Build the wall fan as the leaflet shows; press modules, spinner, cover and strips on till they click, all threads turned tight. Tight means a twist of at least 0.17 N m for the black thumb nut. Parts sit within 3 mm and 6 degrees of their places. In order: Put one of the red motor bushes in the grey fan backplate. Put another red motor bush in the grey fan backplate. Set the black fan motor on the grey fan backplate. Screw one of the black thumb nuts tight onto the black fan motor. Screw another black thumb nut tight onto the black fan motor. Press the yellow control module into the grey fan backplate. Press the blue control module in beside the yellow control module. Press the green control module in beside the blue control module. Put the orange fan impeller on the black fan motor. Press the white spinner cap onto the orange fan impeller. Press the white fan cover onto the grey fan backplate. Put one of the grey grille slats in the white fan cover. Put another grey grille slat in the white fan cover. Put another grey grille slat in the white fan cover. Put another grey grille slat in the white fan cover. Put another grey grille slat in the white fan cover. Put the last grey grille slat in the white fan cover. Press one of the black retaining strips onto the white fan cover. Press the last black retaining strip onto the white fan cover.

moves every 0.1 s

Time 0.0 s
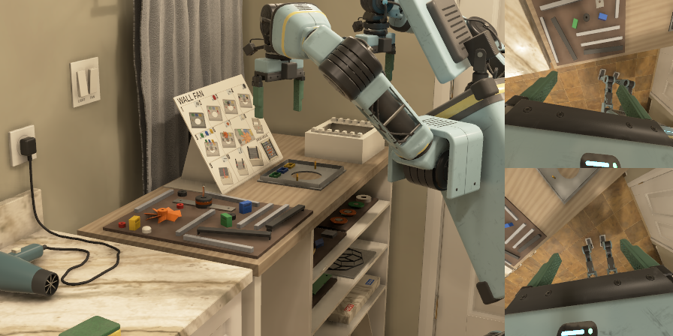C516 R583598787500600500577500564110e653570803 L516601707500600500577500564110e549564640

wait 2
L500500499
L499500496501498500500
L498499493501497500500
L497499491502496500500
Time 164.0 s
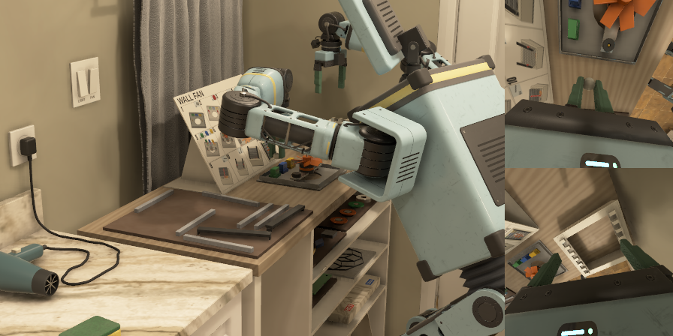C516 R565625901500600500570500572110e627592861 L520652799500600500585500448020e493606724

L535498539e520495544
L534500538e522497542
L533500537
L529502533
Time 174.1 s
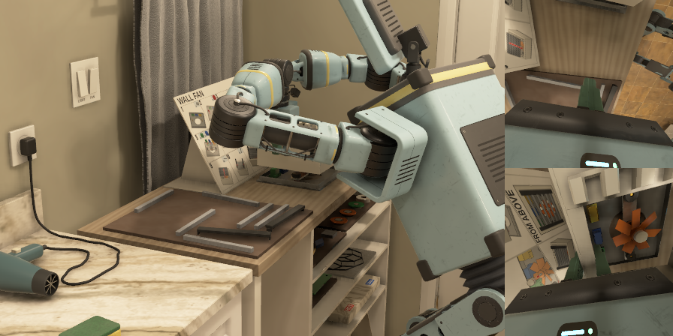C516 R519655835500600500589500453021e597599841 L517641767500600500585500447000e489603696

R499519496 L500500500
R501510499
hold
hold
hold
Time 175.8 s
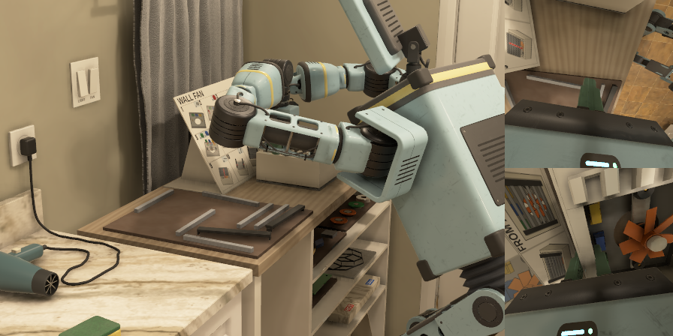C516 R519664835500600500589500455021e595604842 L517641767500600500585500447000e489603696

hold
hold
L505496505
L510493512
L517495520
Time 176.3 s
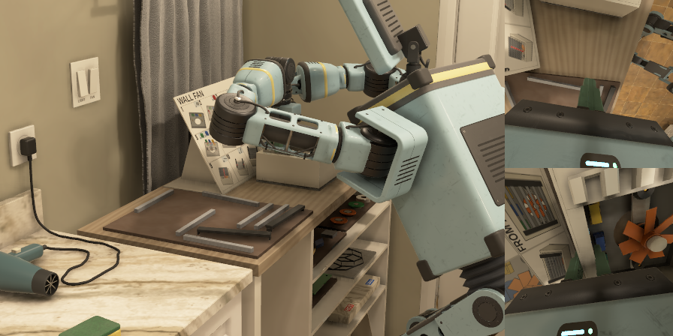C516 R519664835500600500589500454020e595604842 L519640769500600500585500447000e490602700

L522498525
L528501531e508490540
L532503535e511490544
L533505537e514492546
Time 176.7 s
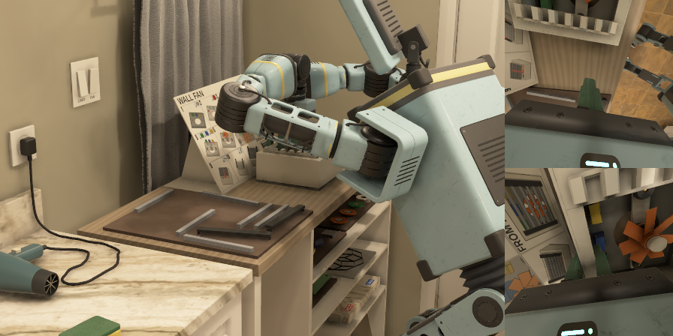C516 R519664835500600500589500454020e595604842 L531640782500600500585500447000e493599716

L533506537
L532507536
L532509536500500500500
L531510536
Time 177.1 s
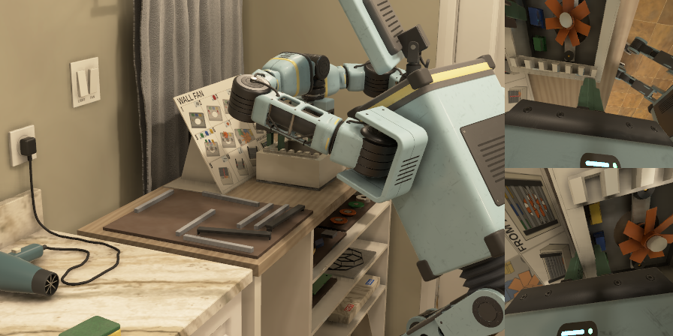C516 R519664835500600500589500455020e595604842 L545643798500600500585500447000e500598736

L530511533e523500536
L526512528
L521511523
L514511517
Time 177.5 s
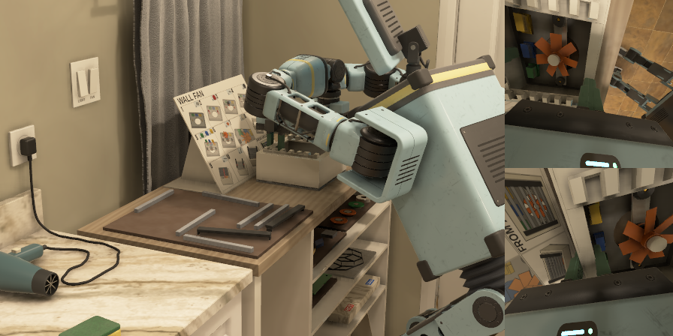C516 R519664835500600500589500454020e595604842 L556648811500600499585500447000e509599750

L509511511
L505507505
hold
hold
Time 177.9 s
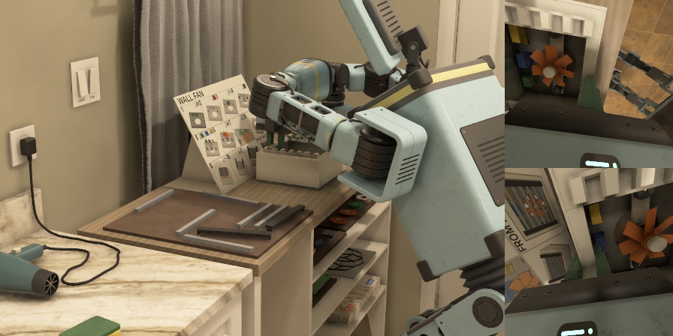C516 R519664835500600500589500454020e595604842 L559651814500600500585500447000e511601753

hold
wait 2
L500502500
L500504500
L500505500
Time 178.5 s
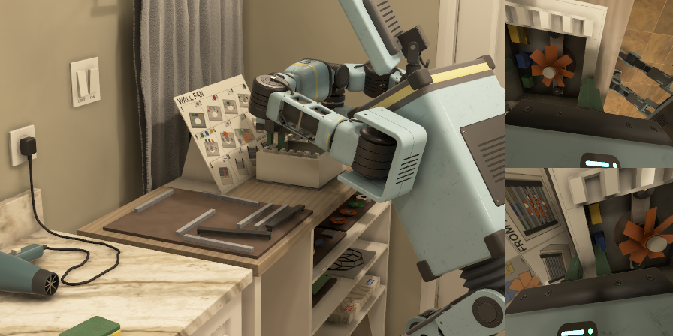C516 R519664835500600500589500454020e595604842 L559652814500600500585500447000e511601753

R500500500 L500504500
R500501500 L500504500
R501502500 L500505500
R501503500 L500505500
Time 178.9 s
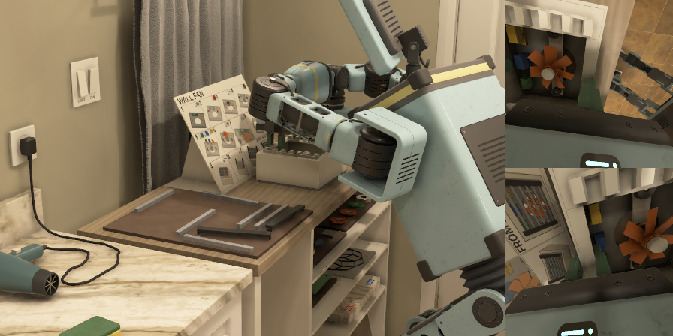C516 R519664835500600500589500454020e595605842 L559653814500600500585500447000e511602754

R500505500 L500507499
hold
hold
hold
R500503500 L499504500
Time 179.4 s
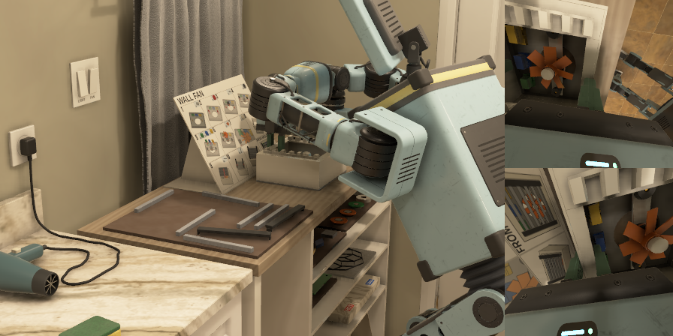C516 R519665835500600500589500454020e595605842 L559653814500600500585500447000e511602753

R500503500500500499512 L499501500
L499495500
L499491500
L500492499
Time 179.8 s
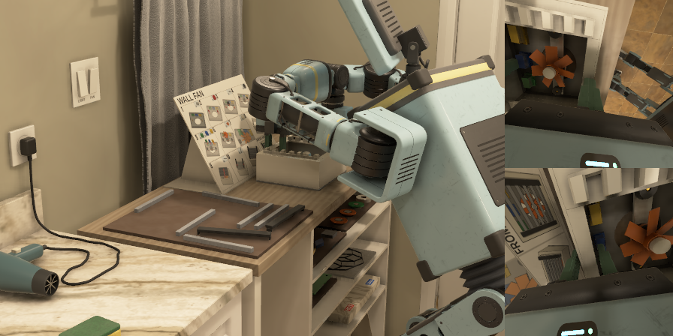C516 R519665835500600500589500454032e595605842 L559652814500600500585500447000e511601753

hold
hold
L500500501
R500498500 L500498501
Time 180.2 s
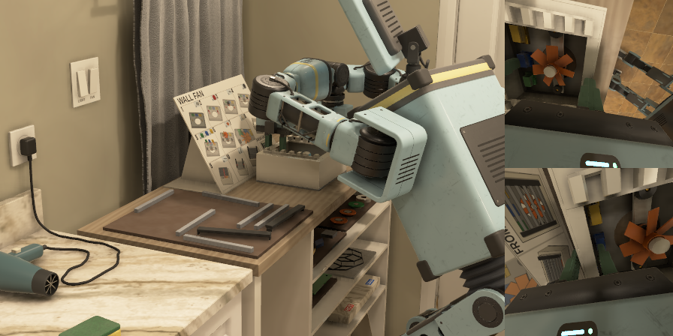C516 R519665835501600500589500454032e595605842 L559651814500600500585500447000e511601753

R500491500 L500492500e502492499
R500482500499500501500 L500485500
R500472500 L500482500
R502464502 L501483500
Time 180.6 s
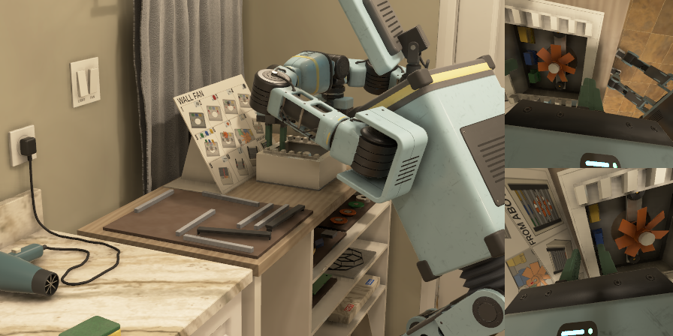C516 R519656835500600499589500454032e596602841 L559644814500600500585500447000e512597753

R507460510 L500489500
R515461521
R521466529e519481512
R526473534e525483516
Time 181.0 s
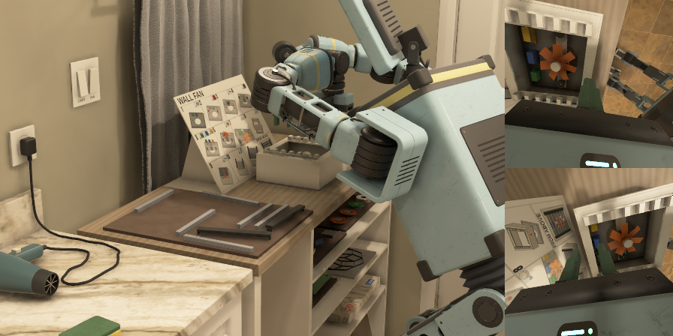C516 R526640845499600499589500454032e601594844 L559642814500600500585500447000e513596753

R528478537
R528480539
R528483540
R529484540
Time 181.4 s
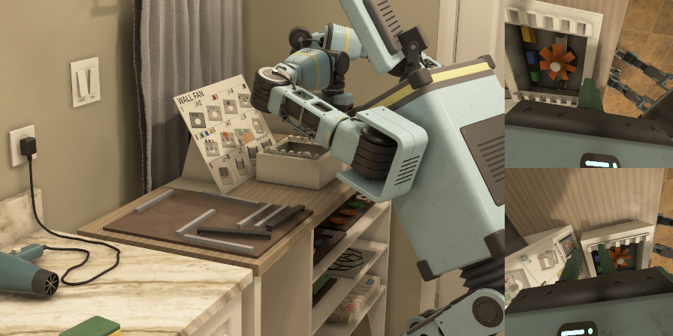C516 R538632862499600499589500454032e612590852 L559643814500600500585500447000e513596753

R530486540
R530487541
R530489541
R529490540
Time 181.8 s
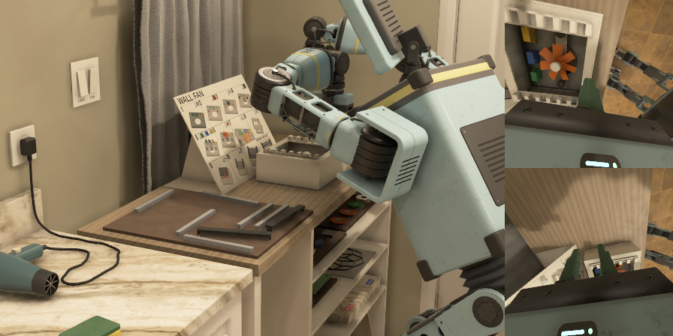C516 R551626880500600499589500454032e622589857 L559643814500600500585500447000e513596753

R529492540
R528494539
R525498534
R521501529
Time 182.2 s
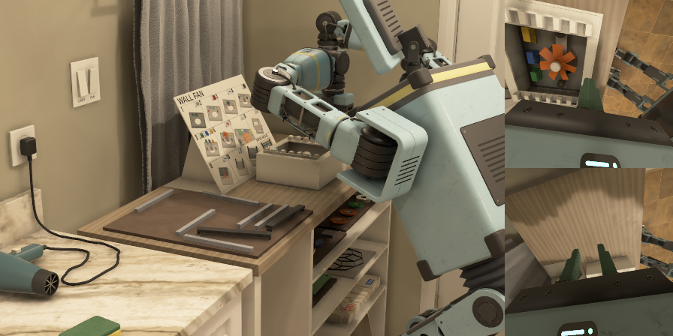C516 R562624896500600499589500454032e627590860 L559643814500600500585500447000e513596753

R515504521
R510506514e505501502
R505504507
R501501502501500500500
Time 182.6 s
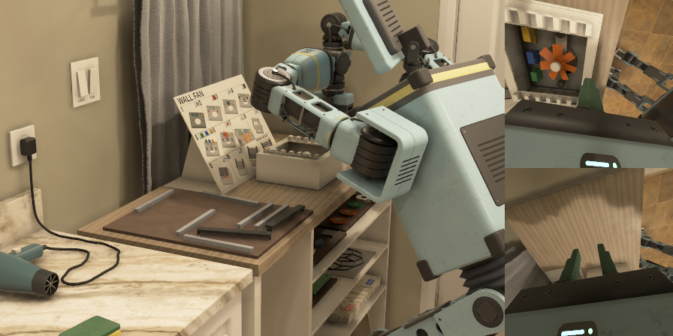C516 R566626901500600499589500454032e629591862 L559643814500600500585500447000e513596753

hold
R500500500
hold
B502497504
B504491511
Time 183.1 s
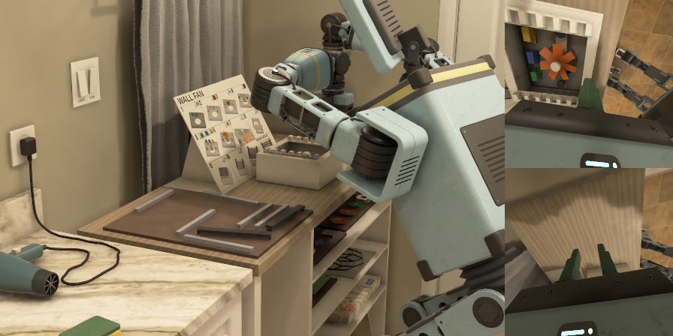C516 R566626901500600500589500455032e629591862 L559643814500600500585500448000e513596753

B507485519
B511479526
B514475532
B516471536
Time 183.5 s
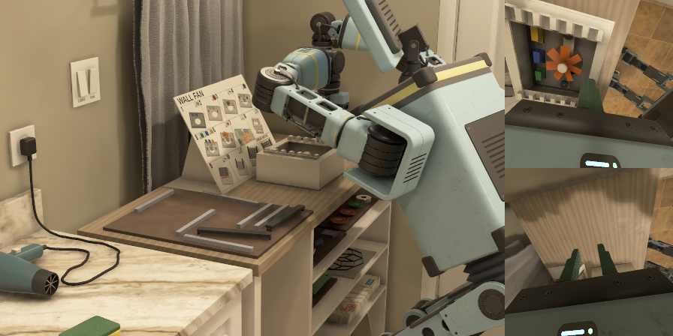C516 R556626905500600500592500461032e622591871 L555643818500600500589500454000e514596753

B517468540
B518466543
B518466543
B518467543
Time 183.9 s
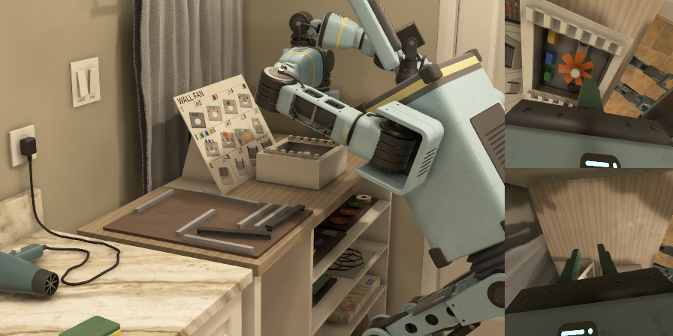C516 R538626911500600500596500473032e608591885 L549643824500600500594500466000e516596754

B517469541
B516471537
B514474532
B511479527
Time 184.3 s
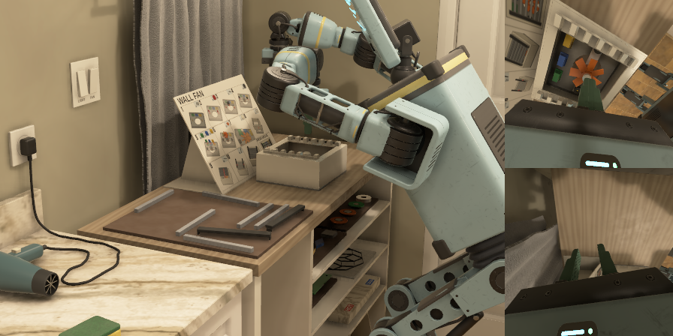C516 R522626913500600500599500485032e594591895 L542643829500600500597500477000e517596755

B508484520
B505490512
B502496505
hold
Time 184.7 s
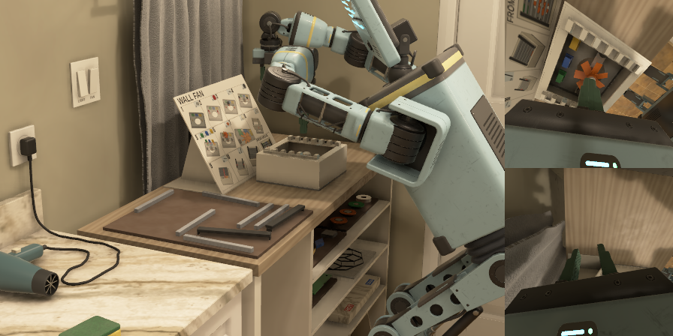C516 R515626914500600500599500489032e589591899 L539643830500600500598500481000e518596756

hold
hold
hold
R506497496 L497497493500501500526
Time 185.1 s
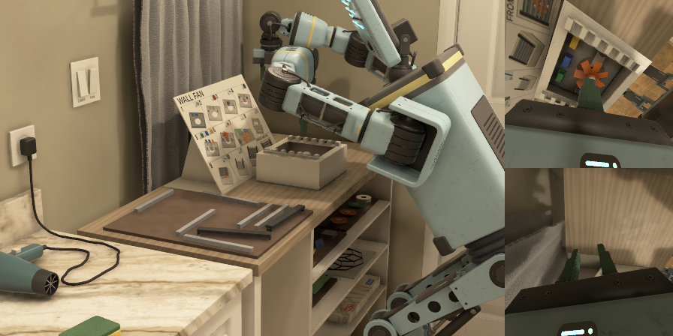C516 R516626914500600500599500489032e589591899 L539643830500600500598500481000e518596756

R513494490 L494494484
R521493484 L490494473500502500500
R526496481 L488497465500503500500
R528498481 L484500458500503500500e489502458
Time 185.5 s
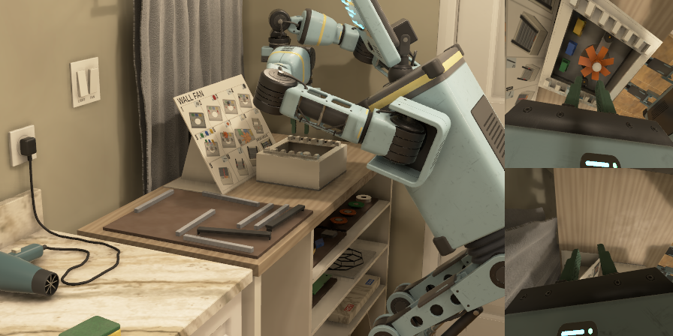C516 R524624908500600500599500489032e598589906 L535641819500600500598500478026e514597745

R526499481 L482502453500504500500e490504451
R521501485 L482503451500504500500e492507448
R500501502500500500500 L503500508500499500500e501499506
hold
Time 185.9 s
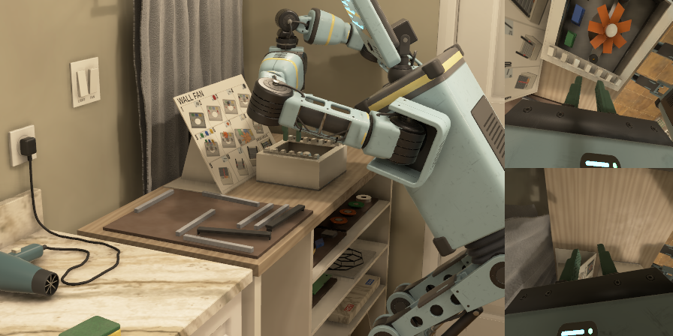C516 R528624904499600501599501489032e603589908 L530641806500600502597500475026e512598732

L507499517
hold
hold
R495493496
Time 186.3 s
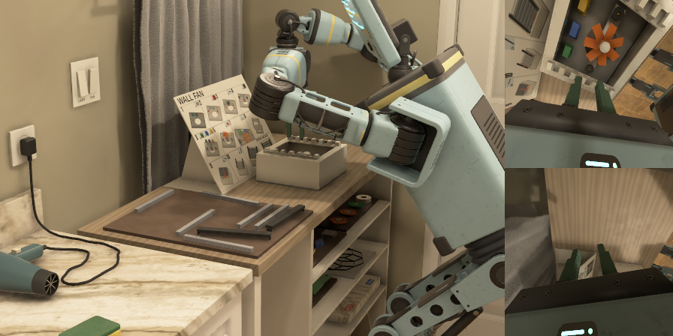C516 R528624904499600501599501489032e603589908 L532641810500600501597500476026e512597736

R490486492
R487482488
R487482488
R488483489
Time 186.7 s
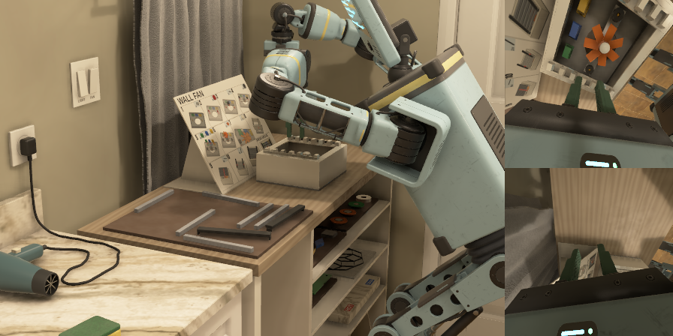C516 R524617900499600500599501489032e597585903 L532641810500600501597500476026e512597736

R489485491
R493490494
hold
hold
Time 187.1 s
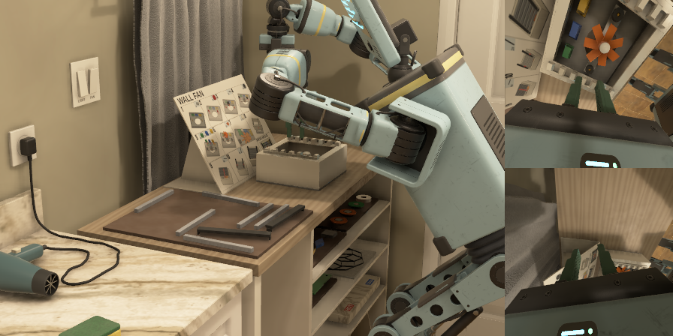C516 R520613897499600500599501489032e593583898 L532641810500600501597500476026e512597736

hold
L497497493499501500500
L494494483499502500500
L490494473500502500500
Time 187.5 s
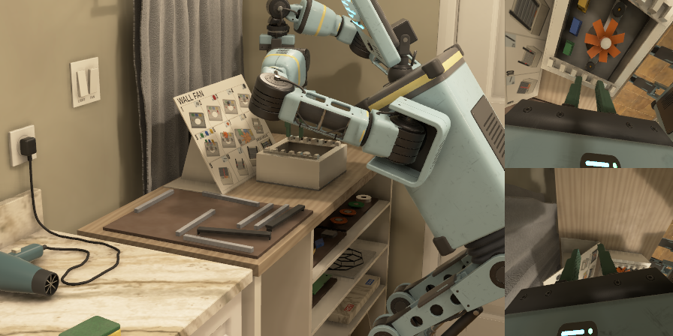C516 R521613897499600500599501489032e594583899 L531640807500600500597500474026e512597733

L486498464500503500500
L483502456500504500500e499506455
L481504450500504500500
L481506448500504500500
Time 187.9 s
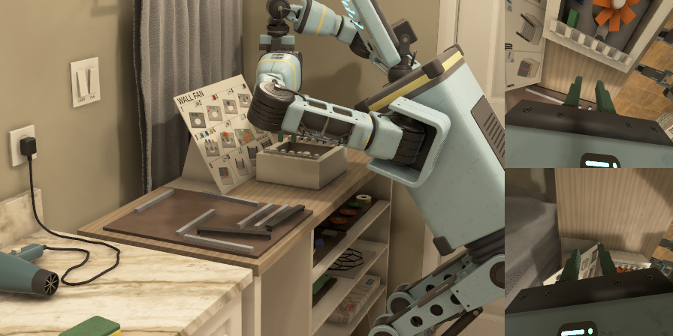C516 R521613897499600500599501489032e594583899 L524640789500600500595501470026e512600714

L481508449499505499500
L481509449499505500500e512514450
L481510449500504500500e517512450
L481511449500504500500
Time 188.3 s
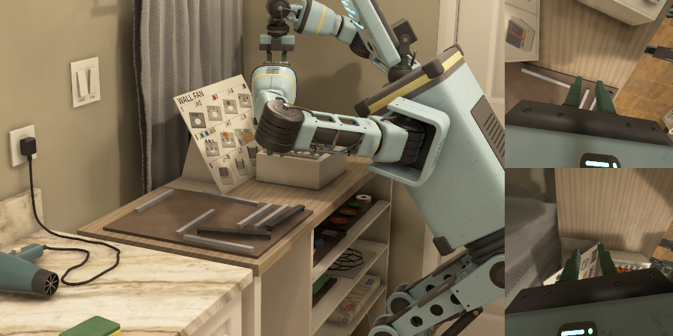C516 R521613897499600500599501489032e594583899 L516644766500600500593500463026e517606691

L481513449499504500500
L481514450499504500500
L482516451500504500500
L482518452500504501500
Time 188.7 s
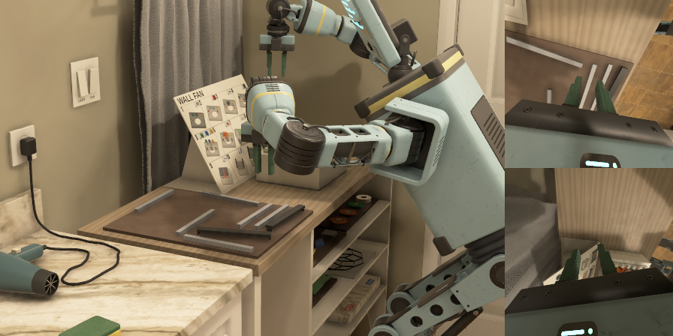C516 R521613897499600500599501489032e594583899 L508650744501600500590500457026e528614672

L483519455499504501500
L486520463499503500500
L489521471500502500500
L493519481500502500500
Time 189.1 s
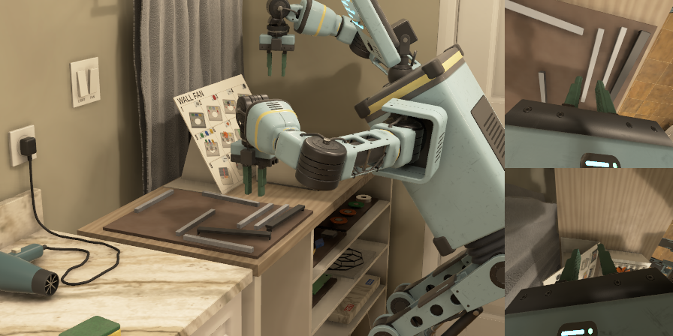C516 R521613897499600500599501489032e594583899 L502659728500600500588500453026e538619661

L496517489
L498510496
hold
hold
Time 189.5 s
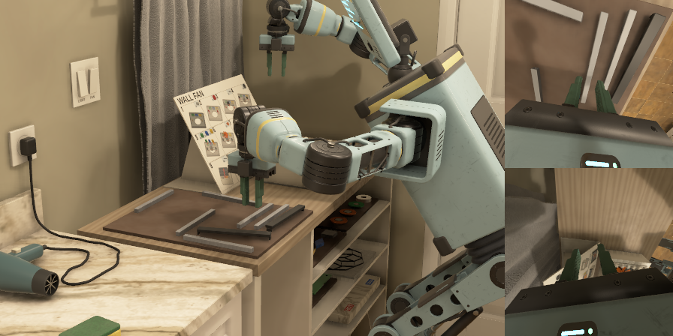C516 R521613897499600500599501489032e594583899 L501663725501600500588499452026e540620660

L500505500
L500510499500500501500
L501513499
L500514499
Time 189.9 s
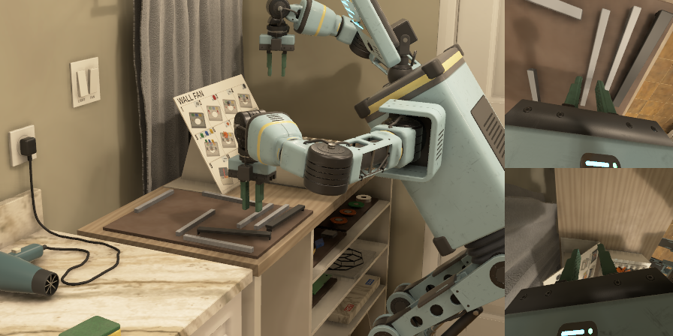C516 R521613897499600500599501489032e594583899 L501667725500600500588500452026e541621659

L500513499
L500510500
L500506500
L500504500
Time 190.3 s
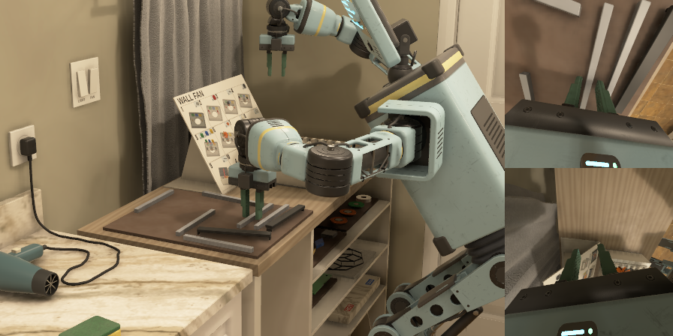C516 R521613897499600500599501489032e594583899 L501671724500600500588500452026e541622659

hold
hold
L500499500500500500474
hold
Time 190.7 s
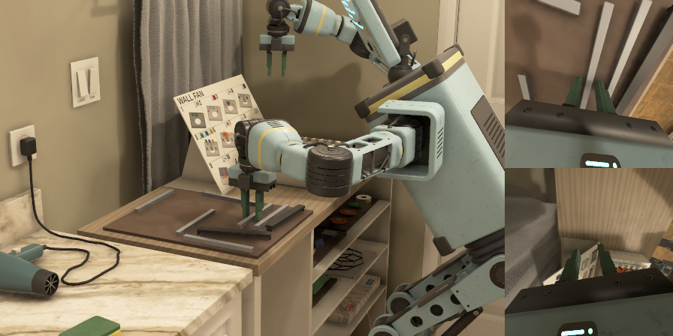C516 R521613897499600500599501489032e594583899 L501672724500600500588500452018e542622659

L500500500
hold
hold
hold
L501492502
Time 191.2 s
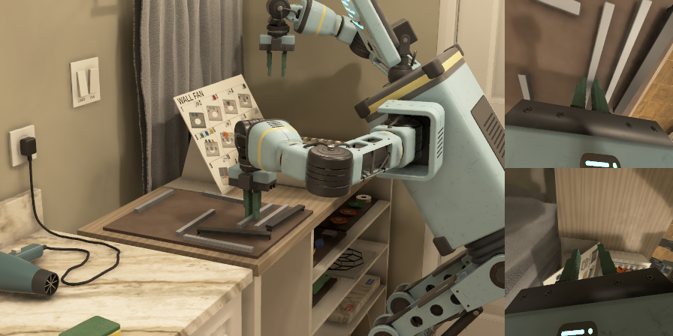C516 R521613897499600500599501489032e594583899 L501671724500600500588500452011e542622659

L501483507e494493504
L503477516
L505475526
L508476537500500499500
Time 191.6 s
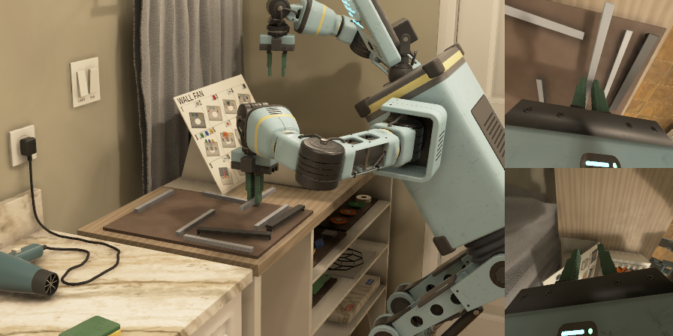C516 R521613897499600500599501489032e594583899 L503661733499600500588500452011e537619663

L509477544e470489530
R500500500 L510480548e470487534
Re500499499 L510482549500499500500e471486538
L511484549e474487540
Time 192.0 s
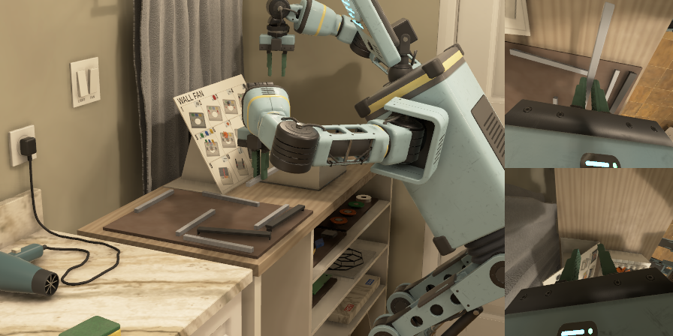C516 R521613897500600500599501489032e594583899 L507653754500600499588500453011e524614678

L511485550e476487544
L510486551e479486546
L511488551
L511490550
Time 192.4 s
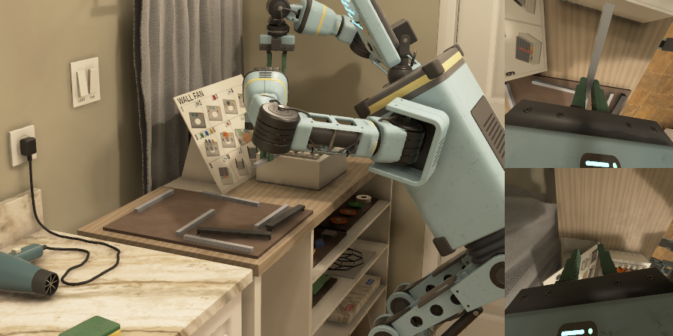C516 R521613897499600500599501489032e594583898 L511647776500600499588500453011e514608698

L511490551
L511492551501499500500
L511493551e496490550
L511494552e500488550
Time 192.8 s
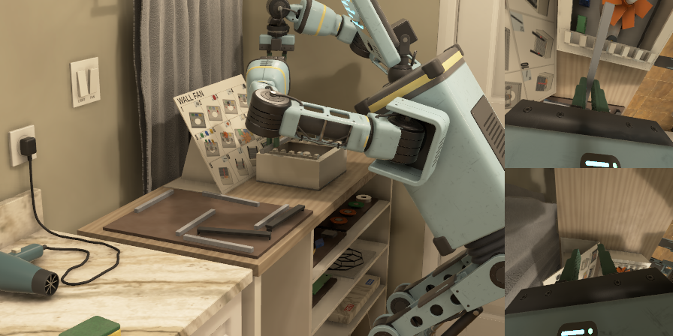C516 R521613897499600500599501489032e594583898 L516643798500600499589500453011e510604720

L511496552
L511499550
L510501548
L509505542
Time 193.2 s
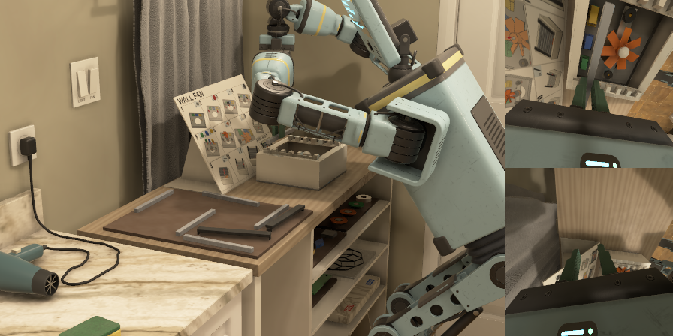C516 R521613897499600500599501489032e594583898 L521643820500600500588499453011e512602742

L507509534e508502532
L504512521e505503519
L502513511e502504509
L501509504
